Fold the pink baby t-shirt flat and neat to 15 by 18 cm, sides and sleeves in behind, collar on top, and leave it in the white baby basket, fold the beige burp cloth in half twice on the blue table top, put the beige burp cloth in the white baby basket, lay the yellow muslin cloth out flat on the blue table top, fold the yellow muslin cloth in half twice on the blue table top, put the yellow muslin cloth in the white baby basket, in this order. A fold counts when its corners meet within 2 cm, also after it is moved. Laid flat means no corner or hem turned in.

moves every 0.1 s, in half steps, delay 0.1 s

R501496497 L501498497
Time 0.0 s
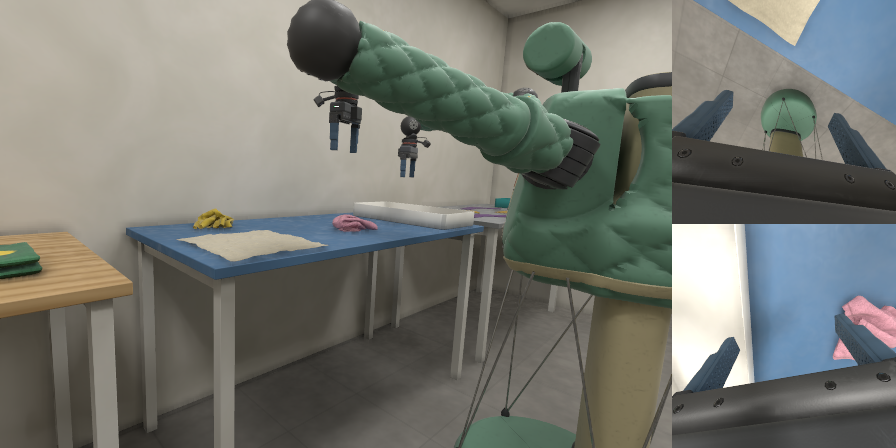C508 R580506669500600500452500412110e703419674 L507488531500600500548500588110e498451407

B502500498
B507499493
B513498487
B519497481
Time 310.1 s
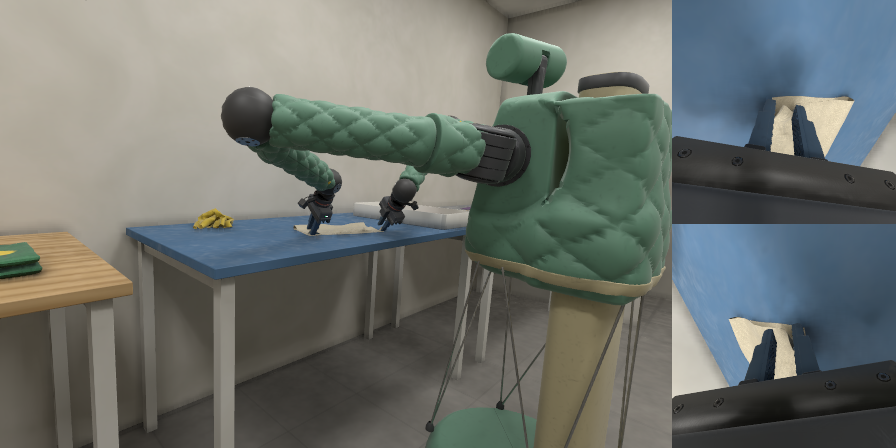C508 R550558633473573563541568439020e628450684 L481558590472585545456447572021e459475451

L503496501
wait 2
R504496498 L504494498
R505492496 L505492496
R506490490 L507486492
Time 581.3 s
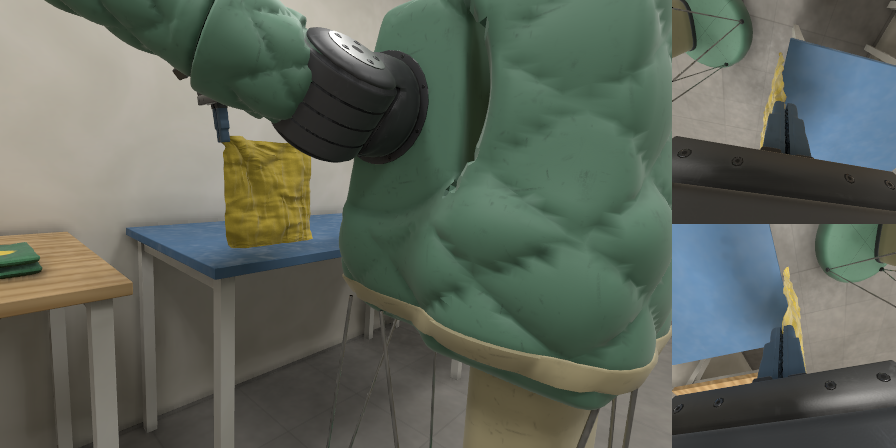C508 R483491507491599489570499428002e589442588 L440491466511599509430501572002e380425348

R521536479 L521536479496500497500
R511544490496498497500 L513544490
R505548497496498495500 L505548497496500497500e489518519
R503554501496500495500 L502552499496500495500e488520521
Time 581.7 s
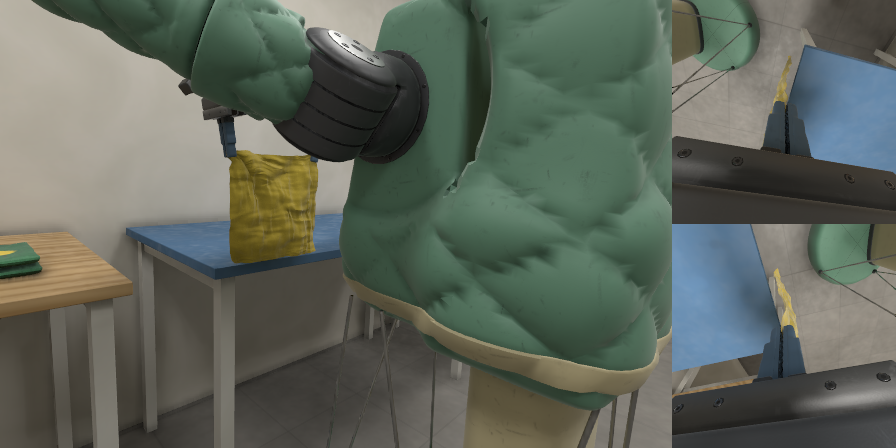C508 R486502504494599487570495429002e588448589 L444502462513599506430505572002e378429349

R502554499496500497500 L502552499496500495500e486524522
R504550498496500495500 L502552499496500495500e487524524
R502544499495500494500 L502546499496500495500
R493534508495500494500 L494532507496502495500
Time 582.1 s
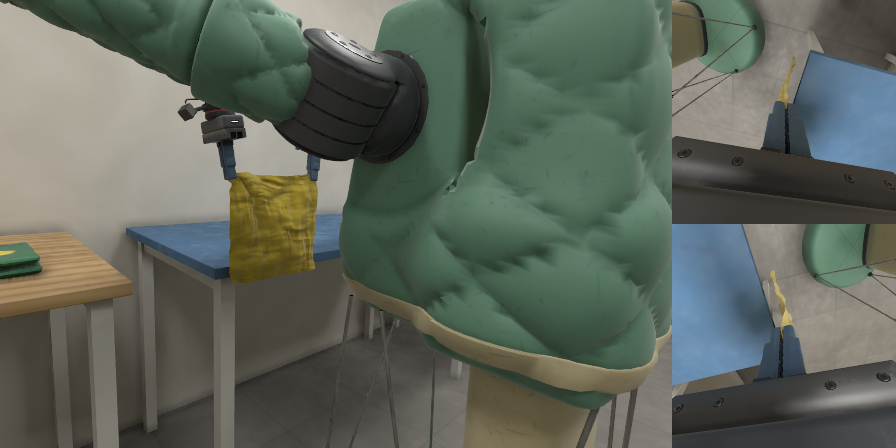C508 R486513504497599483570490429002e587454590 L444513462517599503431510571002e376433352

R484528517493498494500e488520503 L484526517493502494500
R472522529492498493500e484518503 L471522532492500493500
R463516540492500493500 L463518542491500491500
R457518545491500491500 L457518545491500491500
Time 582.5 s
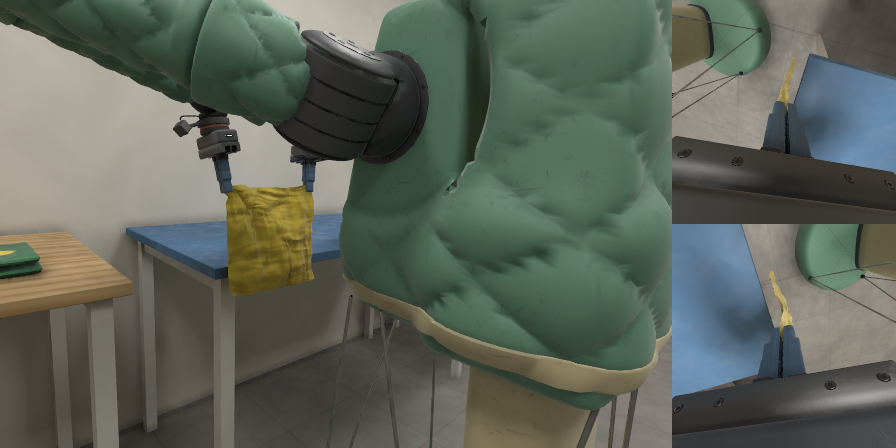C508 R481518509502598478570483431002e584459591 L439518467522598498432517571002e374437359

R456520547491500491500 L455518546491500491500e491516551
R456522547491500491500 L456520547491502491500e492516557
R457522545489498492500 L458522547491502491500e492520557
R455524546489498492500 L457526545489500492500e493528563
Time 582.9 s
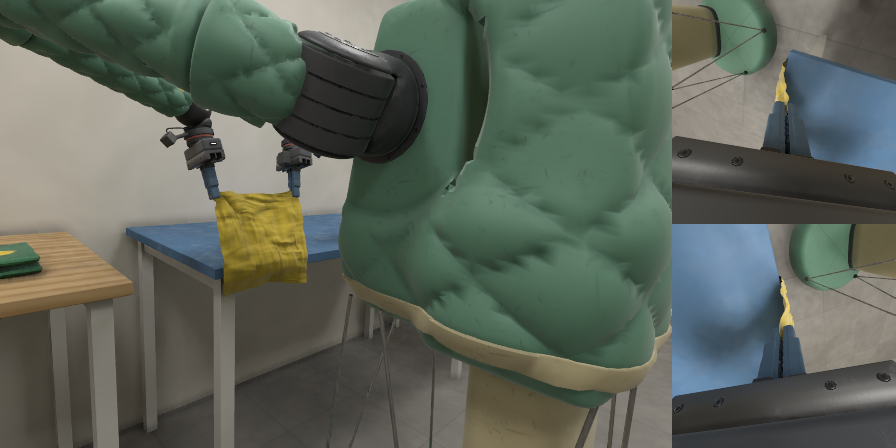C508 R471524519510595471568472432002e578464591 L429524478529595490434527570002e372440369

R453526549489500490500 L453526549489500490500e492532566
R453530549490500489500 L453528549490502489500e494530567
R454532548490498489500 L454530548490502489500e496530566
R459532544491498491500 L459532544491500491500e498534570
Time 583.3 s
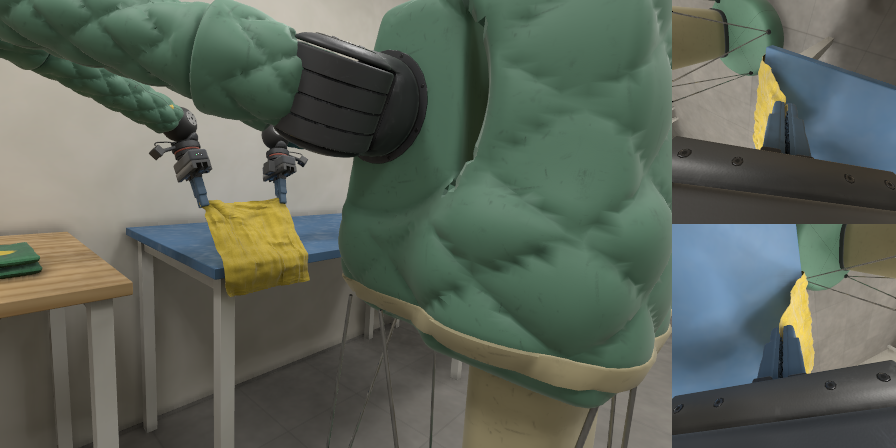C508 R460530530518591463566461436002e569469591 L418530489537591482438538568002e371446381

R462534540491500491500 L462534540491500491500e499536567
R463536538492500493500 L463536538491500491500
R464536537492500493500 L464538537492502493500
R468536535492500493500e451532490 L468536535493502494500
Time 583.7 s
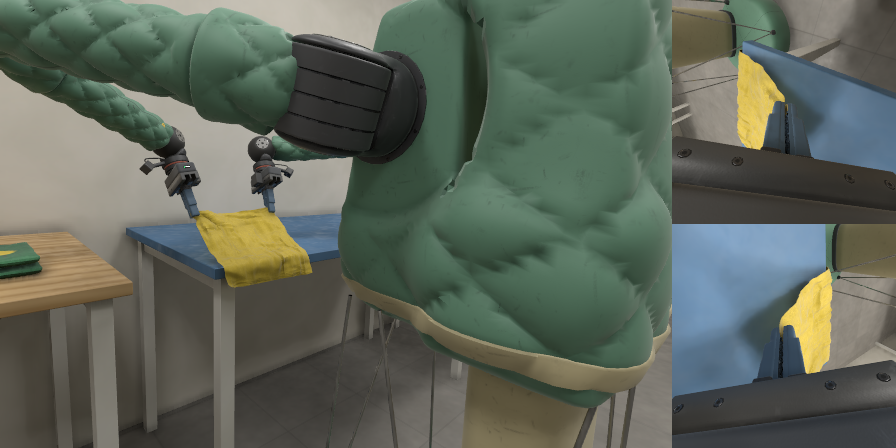C508 R451538540524587457564452439002e560475590 L409538498543587475441548565002e371453393

R469536533492500493500e448528489 L471536532493500494500
R473534526493498494500 L474534528493500494500
R476534525496498495500 L474534525495500494500
R478534524496500495500 L478534524496500495500
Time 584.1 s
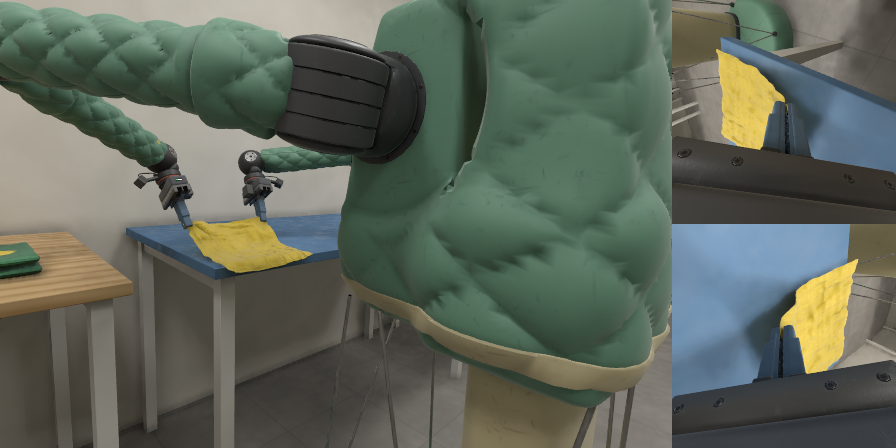C508 R444547547529583452561445443002e552480588 L402547505547583470444554563002e372459402

R479532521496500495500 L479530521496500495500
R484522517496500497500 L485524516496502497500
R491514509 L490514511497502499500e509520538
R498506505 Le507512530
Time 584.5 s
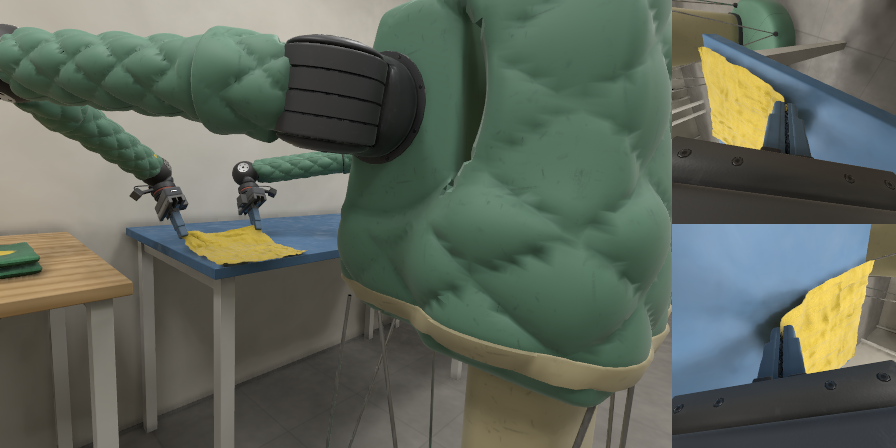C508 R440553551531580449560442445002e548485586 L398554510550580467446558561002e373464408

R503498501500500500500 L502498499
hold
hold
hold
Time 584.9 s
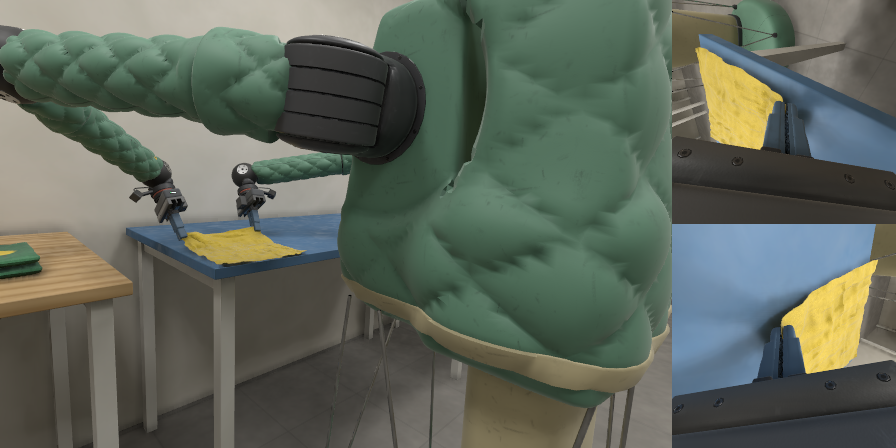C508 R440554552531580449560442445002e548485586 L397554510550580467446558561002e373464409

hold
R500498500 L503496501
L503496501
hold
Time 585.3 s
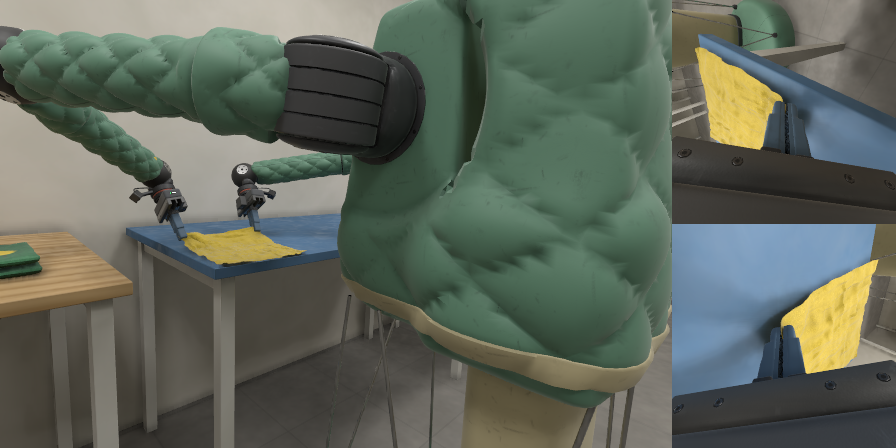C508 R440554552531580449560442445002e547485586 L397554510550580467446558561002e373464409

L502498499
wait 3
R498502501499500498500 L499502503499500498500
R495508504496500497500 L495506504498500496500
R494512507496500497500e471514490 L493512508496500497500
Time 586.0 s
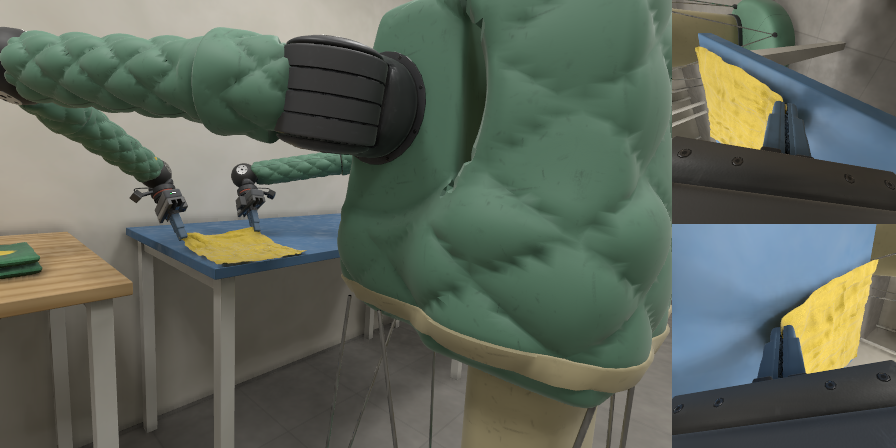C508 R439555552532580449559441445002e546486586 L397555511551580467447559561002e373465410

R493512508496500497500 L493512508496500497500
R494508505498500496500 L495508504496500497500
R497506504 L495506504
R499504503499498498500 L499504503499500498500
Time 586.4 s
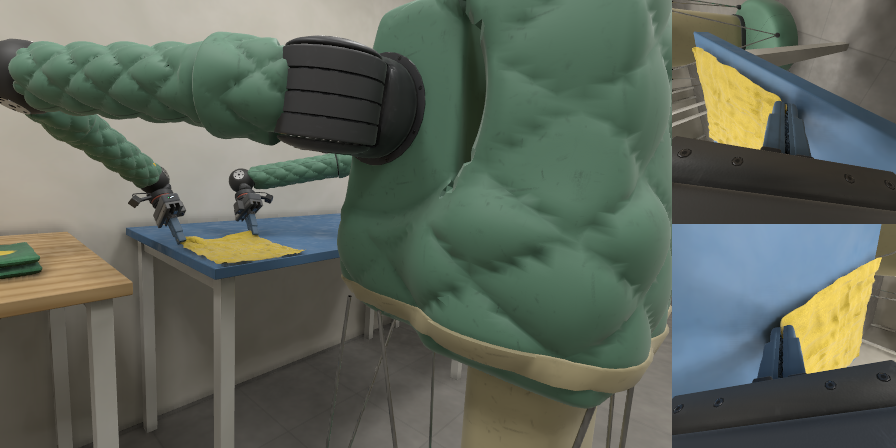C508 R437558554534578447558438447002e543487585 L395558513553577465448562559002e374468413

R501502502497498499510 L500502500499500498510
R501498497498500501508 L501498497500500500508
R505494496500500500515 L505494496500500500515
R508492494 L506492495
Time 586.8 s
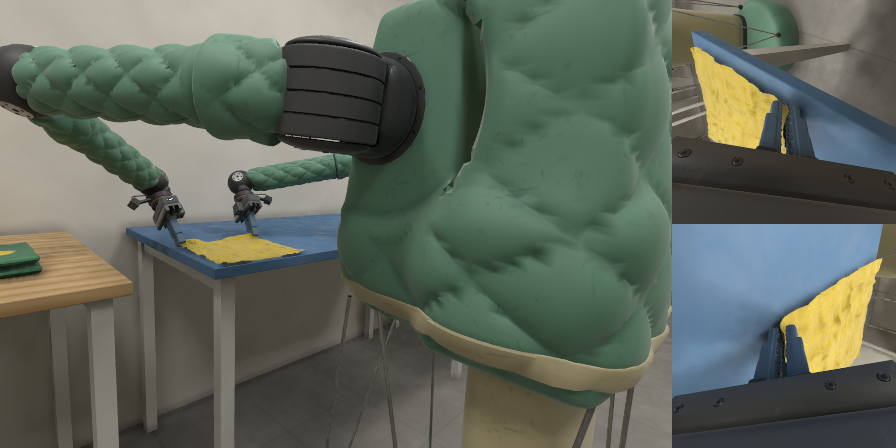C508 R437558554534577446558437448012e543488585 L395559513553577465449562559010e374468413

R508492494500500500515 L506492493500500500512
R506492495 L506490493
R503492496 L505490496
R495492504 L496492506
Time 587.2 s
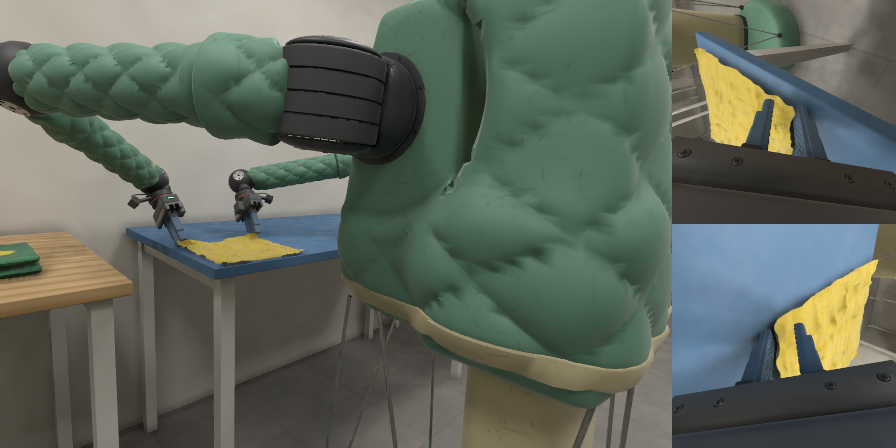C508 R438557553535577446558437448024e544487585 L396557512553577465449563559025e373468412

R487490515 L487490515
R482484522 L481484520
R479478521500500500503e462496485 L479478521500500500503e514504538
R484472517 L484472517
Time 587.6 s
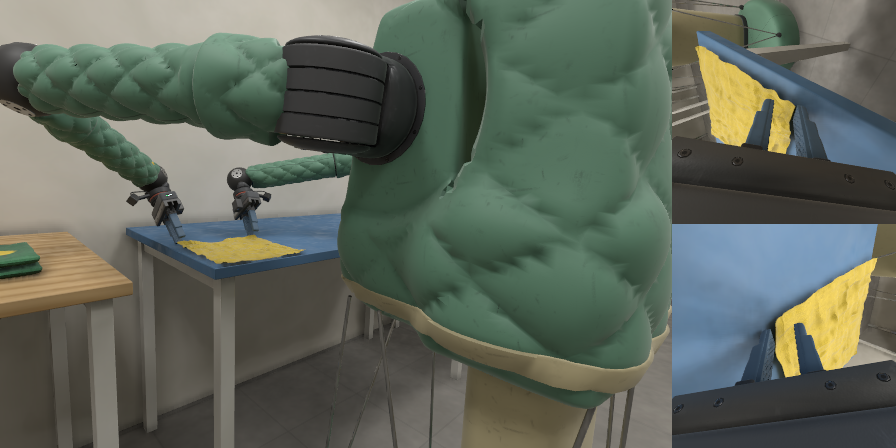C508 R435555557535577446558437448024e540486584 L392555515553577464449563559024e375467416

R490466511500500500505 L490466511501500502506
R493462508 L493464508
R494462505503500501508 L494460507
R497468504507500506500 L497466504503500507500
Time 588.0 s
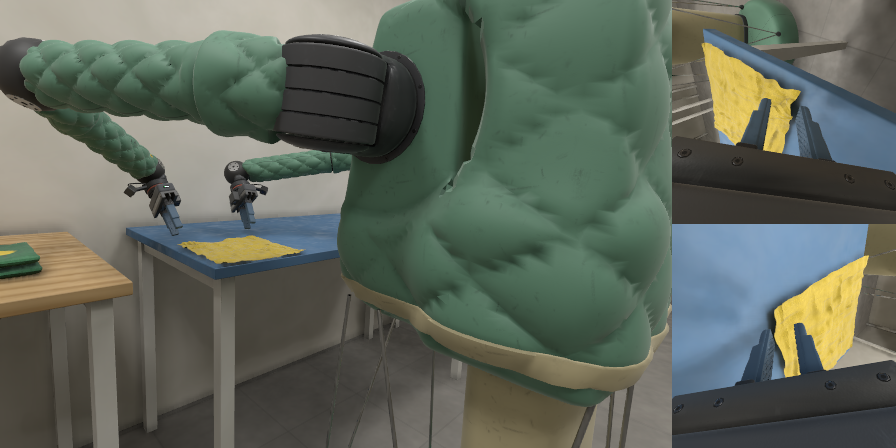C508 R432548560535577446558437448024e539483583 L389548518553577465449562559030e375464417

R502478499513500509505 L502478499509500514505
R505480496522500514500e509476505 L505482497514500520500
R505482496528500518500e513468505 L507482497519500526500
R506484495529500519500e520470506 L506484495521500530500
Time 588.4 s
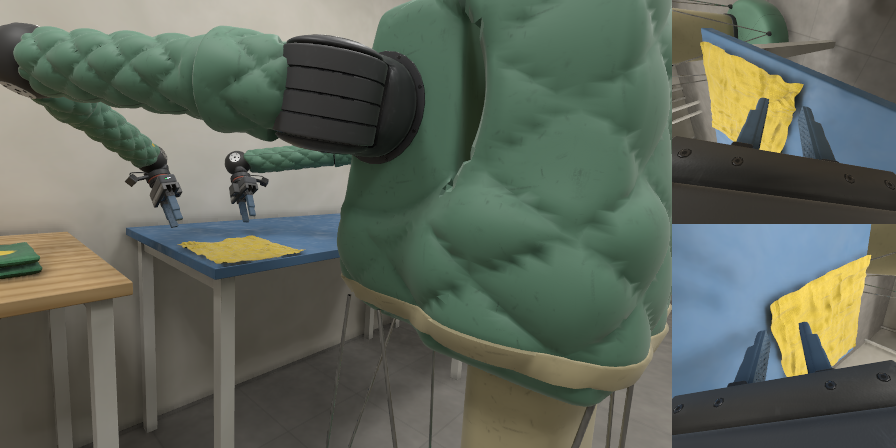C508 R432543559527587459563452439034e544476585 L390543518541587473441548564036e374456411

R506488495530500521504 L506488495521500530503
R505490497532500520500 L505490497519500531500e503470488
R505492497531500518500 L505490497519500531500e506464488
R505490497529500519500 L505490497521500530500
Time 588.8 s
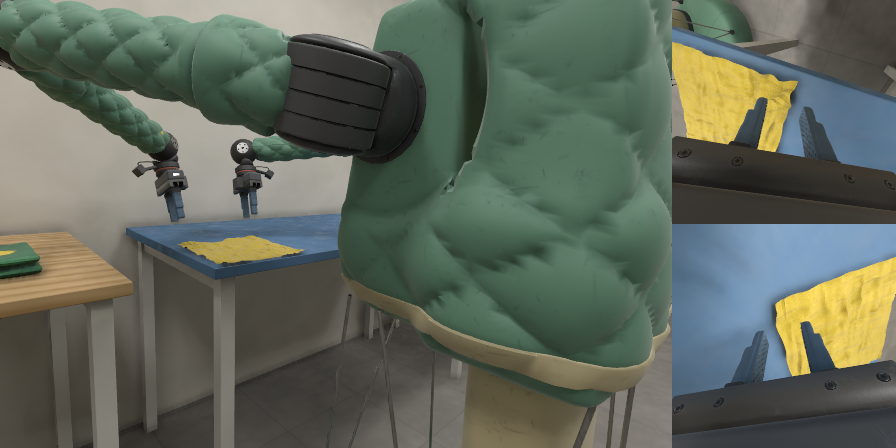C508 R433542559514597478568474431038e551468587 L391542518522596485433526570039e375447404

R505490496529500519500 L506492495520500528500
R505492496525500515500 L507492497516500524500
R505494496517500512500e499488498 L505494497510500517500
L502496499507500510500
